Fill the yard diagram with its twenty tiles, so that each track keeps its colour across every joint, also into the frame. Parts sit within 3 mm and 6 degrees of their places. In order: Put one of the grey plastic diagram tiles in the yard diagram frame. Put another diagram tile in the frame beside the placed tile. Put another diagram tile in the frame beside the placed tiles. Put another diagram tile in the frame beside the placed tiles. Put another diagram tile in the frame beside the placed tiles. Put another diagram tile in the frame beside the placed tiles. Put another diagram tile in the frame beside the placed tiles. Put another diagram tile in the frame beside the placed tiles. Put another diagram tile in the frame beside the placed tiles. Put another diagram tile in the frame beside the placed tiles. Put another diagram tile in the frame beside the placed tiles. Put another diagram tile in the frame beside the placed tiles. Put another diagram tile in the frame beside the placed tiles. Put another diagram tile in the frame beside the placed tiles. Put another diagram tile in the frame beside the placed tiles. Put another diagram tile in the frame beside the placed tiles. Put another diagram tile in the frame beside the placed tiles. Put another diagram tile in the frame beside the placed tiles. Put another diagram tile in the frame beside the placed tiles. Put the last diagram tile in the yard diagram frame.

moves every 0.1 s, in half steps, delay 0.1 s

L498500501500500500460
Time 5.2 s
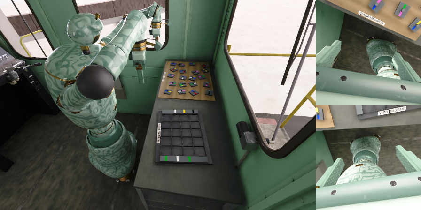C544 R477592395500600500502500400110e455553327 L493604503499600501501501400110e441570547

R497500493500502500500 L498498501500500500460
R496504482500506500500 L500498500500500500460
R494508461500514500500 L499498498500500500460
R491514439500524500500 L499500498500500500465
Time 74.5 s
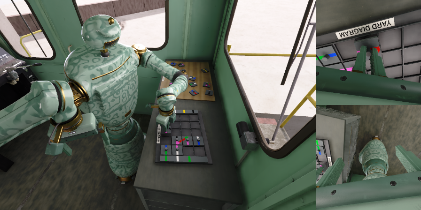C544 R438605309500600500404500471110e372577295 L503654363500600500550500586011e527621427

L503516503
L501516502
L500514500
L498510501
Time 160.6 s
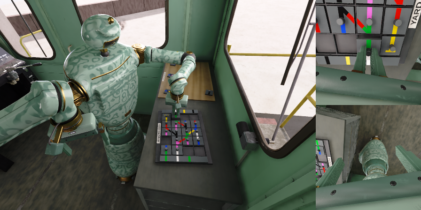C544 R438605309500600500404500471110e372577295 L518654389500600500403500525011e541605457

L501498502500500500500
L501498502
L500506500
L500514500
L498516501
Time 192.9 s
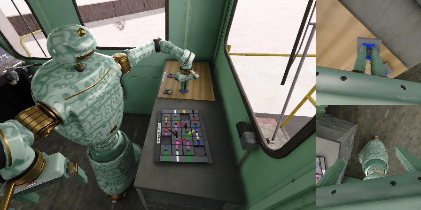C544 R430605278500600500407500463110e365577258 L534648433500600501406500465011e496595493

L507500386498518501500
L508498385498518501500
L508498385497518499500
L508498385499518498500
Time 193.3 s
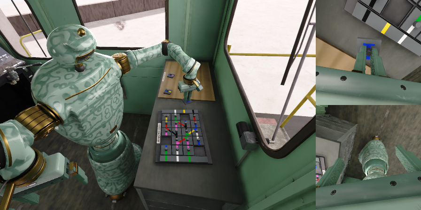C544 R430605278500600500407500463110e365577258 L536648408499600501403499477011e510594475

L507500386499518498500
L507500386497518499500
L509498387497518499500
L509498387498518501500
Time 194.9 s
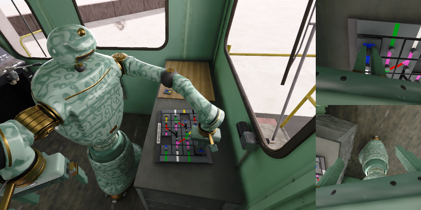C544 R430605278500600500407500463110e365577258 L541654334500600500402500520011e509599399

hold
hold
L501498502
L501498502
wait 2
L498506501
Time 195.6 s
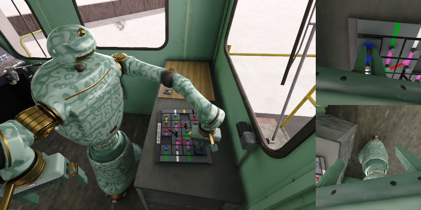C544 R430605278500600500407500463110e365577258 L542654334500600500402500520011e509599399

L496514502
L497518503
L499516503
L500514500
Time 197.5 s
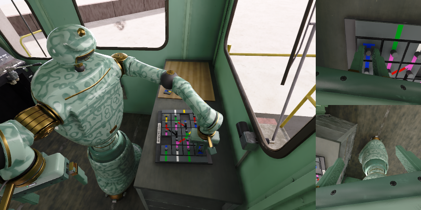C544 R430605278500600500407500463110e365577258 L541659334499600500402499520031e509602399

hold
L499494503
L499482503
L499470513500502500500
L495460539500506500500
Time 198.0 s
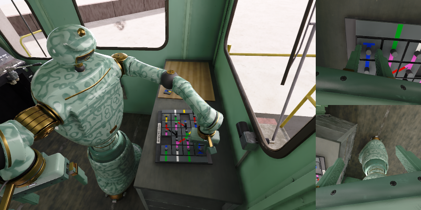C544 R430605278500600500407500463110e365577258 L541658334499600500402499520030e509601399

L491462569500514500500
L485476596500522500500
L483490610500530500500
L481496615500532500500
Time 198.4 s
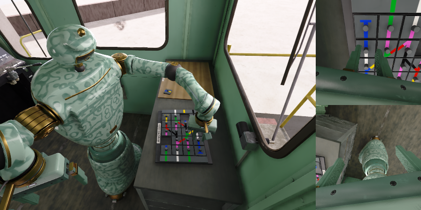C544 R430605278500600501407500463110e365577258 L540651347500600500405500530030e516599416

L482498617501534502500
L482500617503534501500
L482502617503534501500
L482502617501532502500
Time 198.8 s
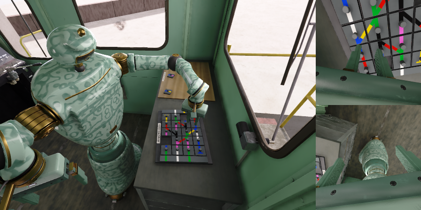C544 R430605278500600501407500463110e365577258 L536650372501600499414501552030e519600442

L483500616501532502500
L483500616503534501500
L482500617503534501500
L482500617503532501500
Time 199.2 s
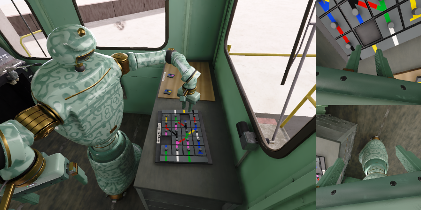C544 R430605278500600501407500463110e365577258 L533650396500600499429501571030e514602466

L483500616500532500500
L483502616500534500500
L482500617503534501500
L482500617503532501500
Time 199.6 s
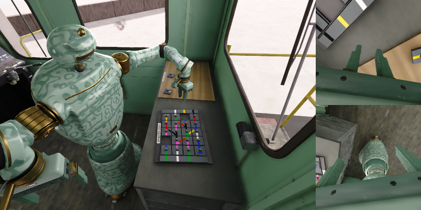C544 R430605278500600501407500463110e365577258 L529650417501600499445501584030e501601487

L483500616500532500500
L483500616500534500500
L483500616502534499500
L483500615502532499500e409478547
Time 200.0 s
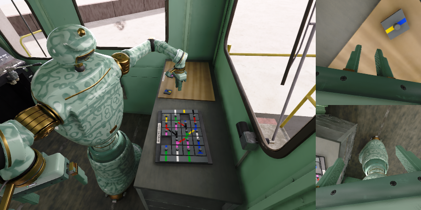C544 R430605278500600501407500463110e365577258 L525650445500600499471501596030e483596504

L483500615502532499500e413486536
L483500615500532500500e418490527
L483500616500534500500e422492521
L483498616502534499500e428500516
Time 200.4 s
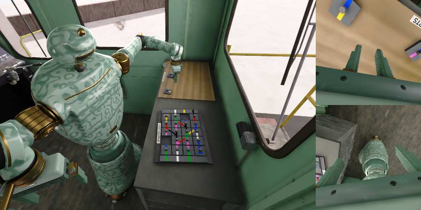C544 R430605278500600501407500463110e365577258 L522650470500600499494501600030e463593512

L484502612502534499500e439508511
L485508600502532499500e453514508
L488514582502530499500
L492516552502522499500
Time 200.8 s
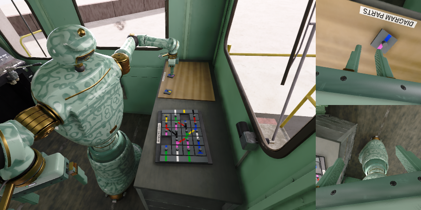C544 R430605278500600500407500463110e365577258 L519651493500600499518501598030e450594515

L496516526503512501500
L498508510
L499502503500502500500
hold
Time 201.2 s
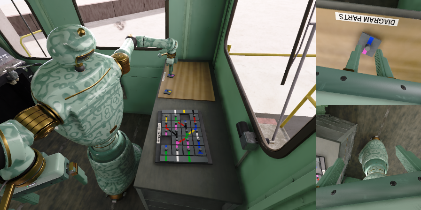C544 R430605278500600500407500463110e365577258 L517654501500600500529500596030e447595515

hold
L500510496
L500522496
L501524497
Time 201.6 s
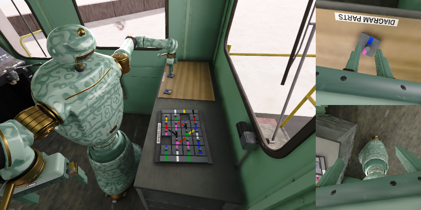C544 R430605278500600500407500463110e365577258 L517655500500600500529500596030e447596516

L500518500
L500510500
hold
hold
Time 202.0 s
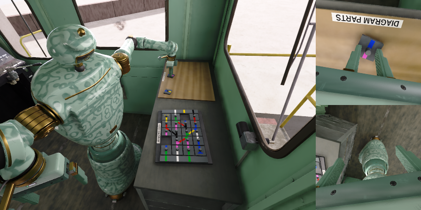C544 R430605278500600500407500463110e365577258 L517659500500600500529500596030e448596515

L500500500500500500470
hold
hold
hold
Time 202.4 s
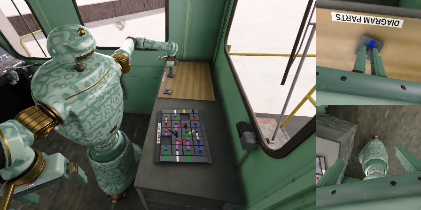C544 R430605278500600500407500463110e365577258 L518659500500600500529500596011e448596515

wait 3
L497500499
hold
L497500499
hold
hold
L500488500
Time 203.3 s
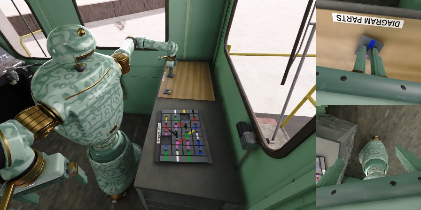C544 R430605278500600500407500463110e365577258 L517659500500600500529500596011e447596515

L498474496
L497458477500494500500
L494448457500486500500e508486499
L493458429500476500500e514484498
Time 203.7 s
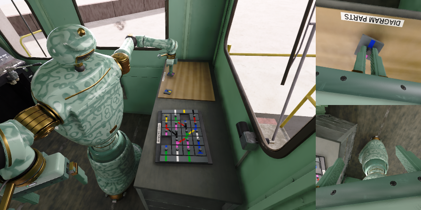C544 R430605278500600500407500463110e365577258 L517653497500600500526500597011e447595515

L491476406500466500500e526480495
L489490396498462501500e536482493
L490496393498460501500e547490492
L488498394498460501500e558494488
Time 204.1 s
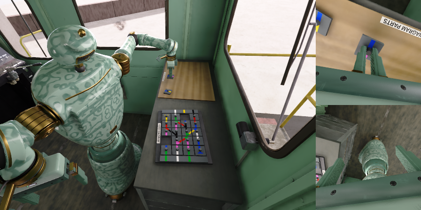C544 R430605278500600500407500463110e365577258 L515648477500600501502499600011e452591515

L488500394498460501500e565500484
L488500394498460501500
L490500393498460501500
L488500394498460501500
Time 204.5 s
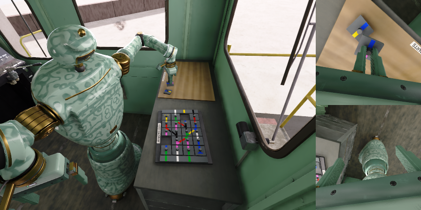C544 R430605278500600500407500463110e365577258 L513648454500600501473499596011e466591511

L488500394498460501500
L488500394498458501500
L488498394498458501500
L488498394498460501500e593534422
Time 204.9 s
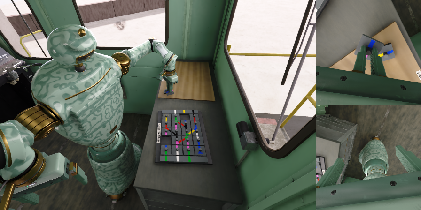C544 R430605278500600500407500463110e365577258 L510648432500600500446500584011e486597502

L489498396500460500500
L489498396500458500500
L486500395498458501500
L486498395498460501500
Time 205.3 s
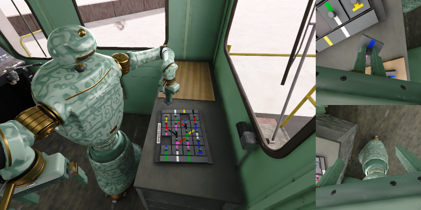C544 R430605278500600500407500463110e365577258 L509648412500600501426500567011e505603483

L489498396498460501500
L489498396498460501500
L488500394498460501500
L488498394498458501500
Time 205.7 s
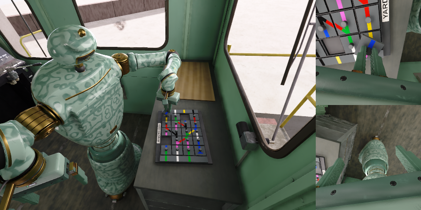C544 R430605278500600500407500463110e365577258 L506648387500600501408500540011e516603460

L489498396498458501500e513492396
L489500396498460501500e504494395
L489504396498460501500e498494396
L491512406497460499500e493498409
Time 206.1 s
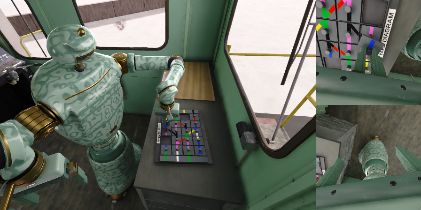C544 R430605278500600500407500463110e365577258 L503648364500600501401500511011e519600436

L493522420497460499500
L496524451498470501500
L498524481498482501500
L501516497498490501500
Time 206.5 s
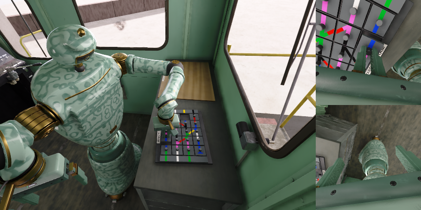C544 R430605278500600500407500463110e365577258 L502653350500600501401500487011e517600420

hold
hold
hold
L500506500
L500514500
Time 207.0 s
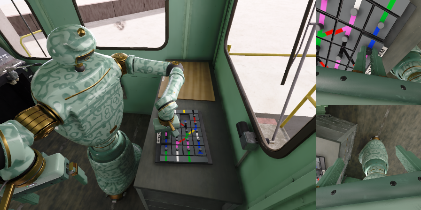C544 R430605278500600500407500463110e365577258 L502654350500600500401500484011e517602420

L500516500
L501516502
L499514503
L501510502
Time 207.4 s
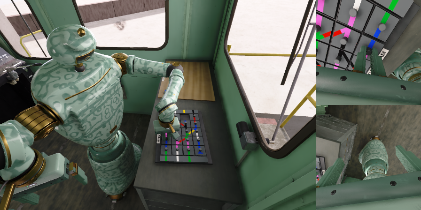C544 R430605278500600500407500463110e365577258 L502657350499600500401500484011e517604420

L502510499
L502502499
L502502499499500498500
hold
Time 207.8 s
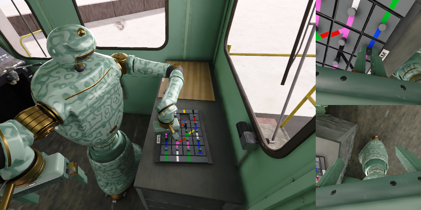C544 R430605278500600500407500463110e365577258 L502659350500600500401500484011e517605420

hold
L500500500
hold
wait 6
L500498500500500500519
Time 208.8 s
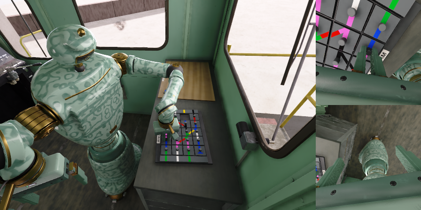C544 R430605278500600500407500463110e365577258 L502659350500600500401500484011e517605420

hold
hold
L498492501
L501482502
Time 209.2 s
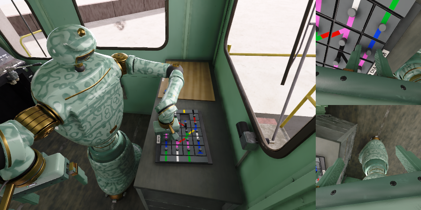C544 R430605278500600500407500463110e365577258 L502659350500600500401500484030e517604420

L505470517500502500500
L508462542500506500500
L512466571500514500500
L516480596500522500500
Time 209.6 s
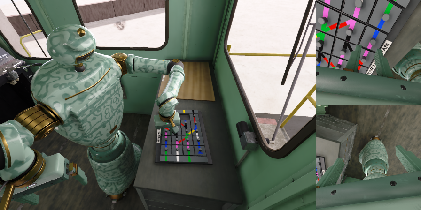C544 R430605278500600501407500463110e365577258 L503652355500600500401500488030e518601424

L518492606500526500500
L515498609500526500500
L513500610502528499500e486514611
L512500613503528501500e477516611
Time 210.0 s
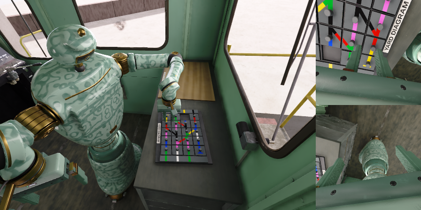C544 R430605278500600501407500463110e365577258 L507650378500600499400500506030e519600446

L510500612503528501500
L508502612502528499500
L507500610502528499500
L505500611500526500500
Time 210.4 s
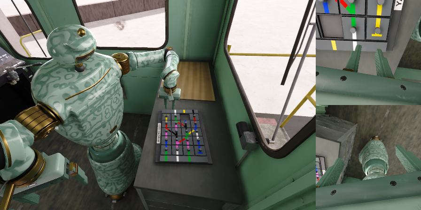C544 R430605278500600501407500463110e365577258 L509650398500600500403500524030e512603470

L502500613500528500500
L499502612502528499500
L498502610503528501500
L498500610503526501500
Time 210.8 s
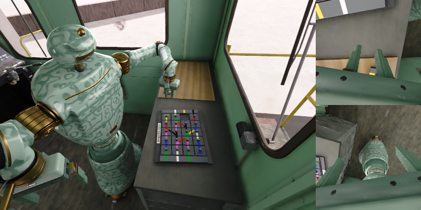C544 R430605278500600501407500463110e365577258 L510650424500600499411501545030e496601493

L496504605502526499500
L494510595502528499500
L494514570502524499500
L496516541500516500500
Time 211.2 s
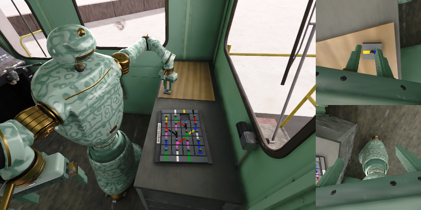C544 R430605278500600501407500463110e365577258 L509652445500600500421500562030e476594507

L499514518500508500500
hold
hold
L500500500
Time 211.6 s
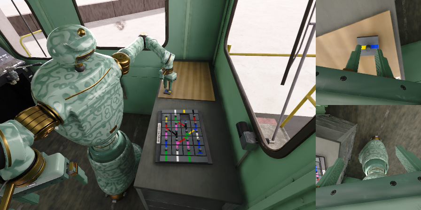C544 R430605278500600500407500463110e365577258 L508654449500600500425500566030e470592510

L501510502
L502522504
L500524504
L499520503
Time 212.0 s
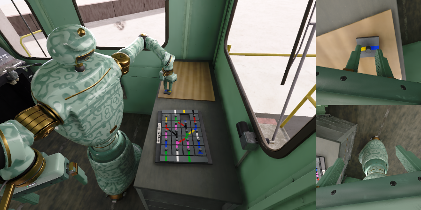C544 R430605278500600500407500463110e365577258 L509657449500600500425500566030e471593510

L500512500
hold
hold
L500498500500500500470
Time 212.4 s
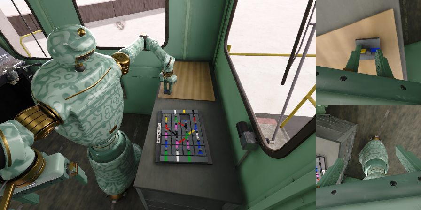C544 R430605278500600500407500463110e365577258 L509660449500600500425500566030e471593510

hold
hold
hold
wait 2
L498490501
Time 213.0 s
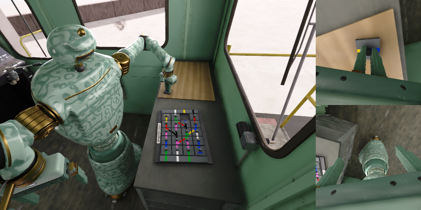C544 R430605278500600500407500463110e365577258 L509659449500600500425500566011e471593510

L500478500500498500500
L503462488500490500500
L508452473500480500500
L516456452500460500500
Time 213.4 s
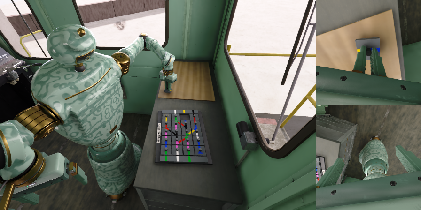C544 R430605278500600500407500463110e365577258 L509655448500600500423500563011e471592509

L523468433500444500500
L527484423499436503500
L528494420499432503500
L527498418500432500500e580524434
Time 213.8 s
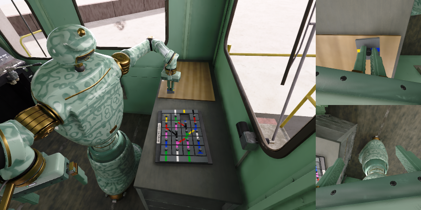C544 R430605278500600500407500463110e365577258 L513648438500600500407500537011e486597502

L527498418499432498500
L528498420499432498500
L528500420498432501500
L528500420498432501500
